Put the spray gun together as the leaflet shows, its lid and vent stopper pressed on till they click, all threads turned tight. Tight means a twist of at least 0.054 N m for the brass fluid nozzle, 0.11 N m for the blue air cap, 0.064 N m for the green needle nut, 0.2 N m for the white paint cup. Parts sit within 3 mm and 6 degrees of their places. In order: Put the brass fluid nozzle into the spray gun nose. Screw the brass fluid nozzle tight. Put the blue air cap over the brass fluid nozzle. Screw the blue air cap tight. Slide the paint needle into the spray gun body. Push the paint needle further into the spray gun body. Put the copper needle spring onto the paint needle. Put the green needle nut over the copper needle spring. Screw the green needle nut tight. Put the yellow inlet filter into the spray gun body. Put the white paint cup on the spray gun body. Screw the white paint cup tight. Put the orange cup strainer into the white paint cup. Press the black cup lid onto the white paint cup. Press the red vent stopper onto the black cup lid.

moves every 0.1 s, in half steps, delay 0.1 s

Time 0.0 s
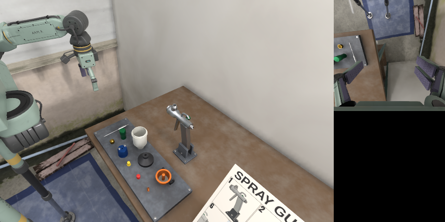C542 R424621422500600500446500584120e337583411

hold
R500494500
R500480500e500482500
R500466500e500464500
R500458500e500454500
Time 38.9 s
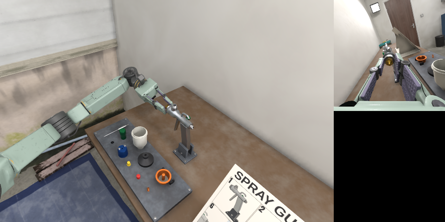C542 R504622391564501423427534440026e403642375

R500500500482500521500
R498500500492500509500
R500500500
hold
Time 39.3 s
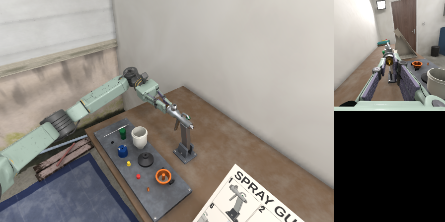C542 R504622391564501423424518437017e402640376

hold
hold
hold
R498500500502500498500
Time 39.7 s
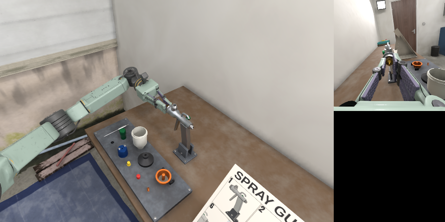C542 R504622391564501423424518437016e402640376

R498500500507500493500
R498500500510500487500
R498500500515500482500
R498500500515502480500
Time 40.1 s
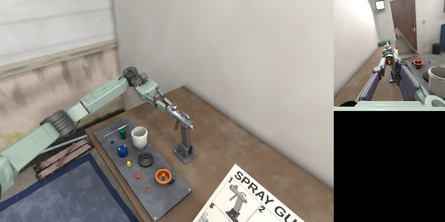C542 R505623391564502423425524438016e402640376

R498500500515502480500
R498500500515502480500
R498500500515500480500
R498500500515500482500
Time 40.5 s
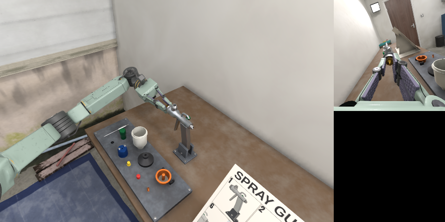C542 R505622391564501423429539442016e403641376

hold
R498500500505502495500
hold
hold
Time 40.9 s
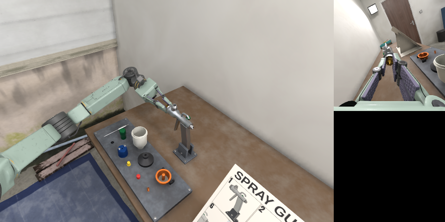C542 R505622391564501423432547444016e404642375

R496502499508500491500
R496502499512500486500
R498502500515502482500
R498502500515502482500
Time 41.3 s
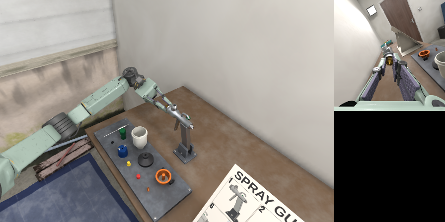C542 R505622391565501424435553446016e404643375

R498502500515500480500e498502500
R498502500517500481500
R498502500517500483500
R498502500515502482500
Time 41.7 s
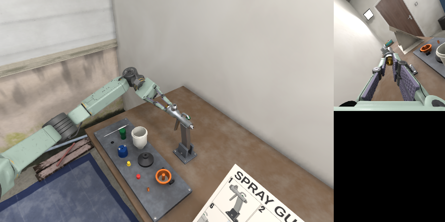C542 R505622391565501424443567452016e404643375

R498502500510502487500
hold
hold
R498502500502500498516
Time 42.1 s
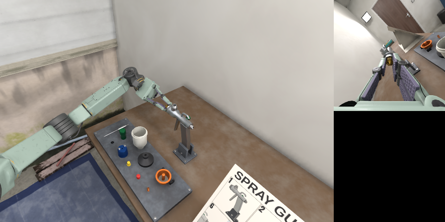C542 R505622391564501423447572456016e405643375

hold
hold
R500500500500500500500
hold
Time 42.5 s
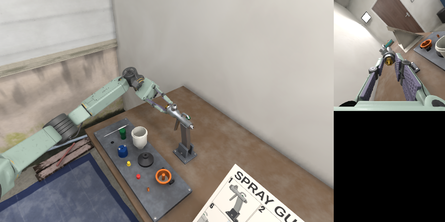C542 R504622391564501423447573457032e404644375

hold
R497500504
R483500517502500500500
R465498527508500501522
R447490501529502507500
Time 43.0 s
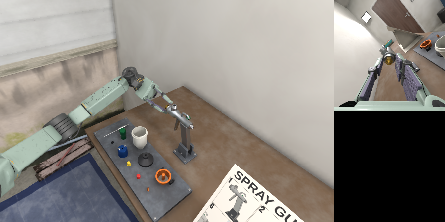C542 R503623392564501423447573457032e404643375

R435482465551504512500e427472514
R437484441561506514500e419466513
R443496440563510514500e431460511
R451502443564514517500
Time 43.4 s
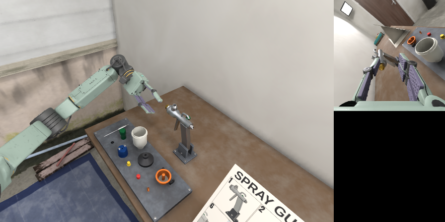C542 R491620388562528427441578481051e392638377

R452504446564516519500
R454504448562520520500
R455508452559522522500
R455512452559524524500e476426508
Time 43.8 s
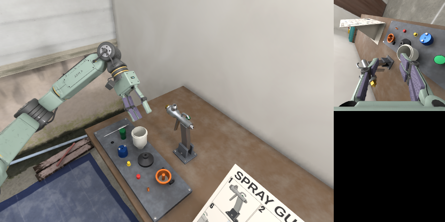C542 R481621376549566442431570522054e382628379

R455520452557526524500e465406504
R455532454554528527500e465394500
R456544456552528529500e481396495
R463556464546528528500e495414493
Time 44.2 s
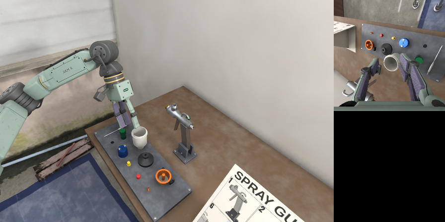C542 R472625366526592469429540558054e376610380

R470566471542526527500e503424492
R479560480533520524500e515440494
R486548488521514518500
R495528495
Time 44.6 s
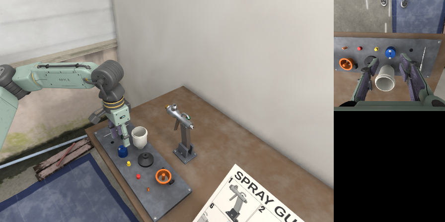C542 R466637360504600496436506577054e376594378

R498510498504502503500
hold
hold
R502520498
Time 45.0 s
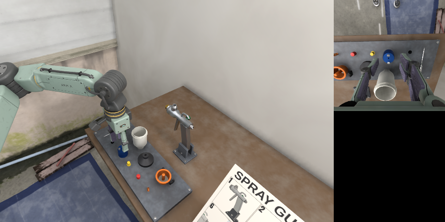C542 R465641359500600500439500579054e378594378

R504540499
R503548496
R500540498
R500528500
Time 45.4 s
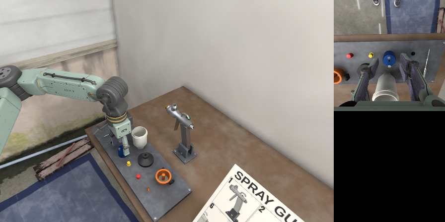C542 R465647359500600500439500579054e378597379

R500516502
R500508500
hold
R500500500
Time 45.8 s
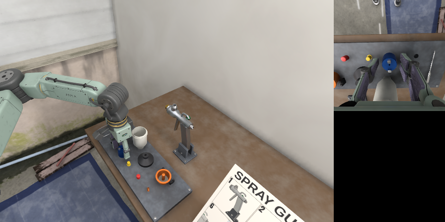C542 R465651359500600500439500579054e378600379

R500500500500500500477
hold
R500500500
hold
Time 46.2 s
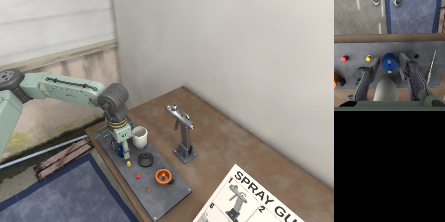C542 R465652359500600500439500579046e378600379

hold
hold
hold
R500500500500500500493
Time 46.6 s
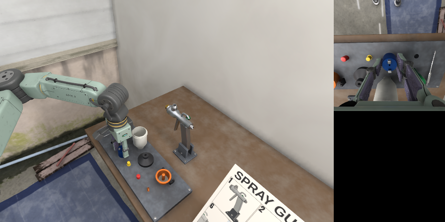C542 R465652359500600500439500579036e378600379

R500498500
R500494500500500500504
R500486500e500486498
R500478500
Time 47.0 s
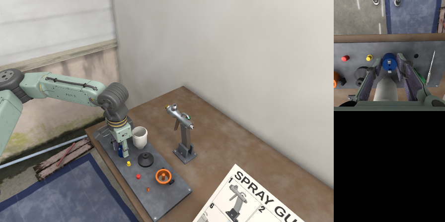C542 R465651359500600500439500579036e378599379

R500472500
R500480500
hold
hold
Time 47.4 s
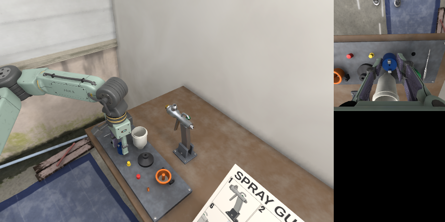C542 R465646359500600500439500579036e378596379

hold
R500474500493508495500
R500444498486518488500
R502412498476532476500
R504394501469546467500e470532497
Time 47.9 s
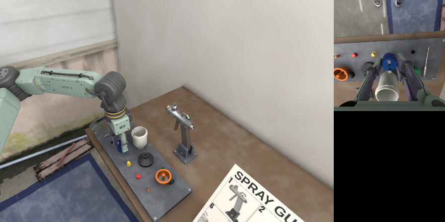C542 R466641359504600495443506582036e376597379

R514390514465556454500e478554500
R523402530466558446500
R538432555469558440500
R549460571472556435500
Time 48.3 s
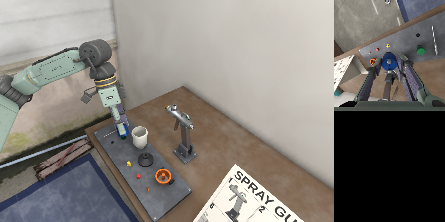C542 R468619361527591468483537591036e372607379

R556482580475550429500e547598500
R555494582480544424500e555586497
R559496587483538418500e564580492
R558498589485532417500e576562492
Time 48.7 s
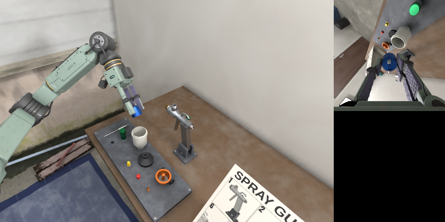C542 R478613377549563440537547580036e382626379

R560502591489524417500
R560508591491518417500
R551530571494512428500
R543552550494506438500
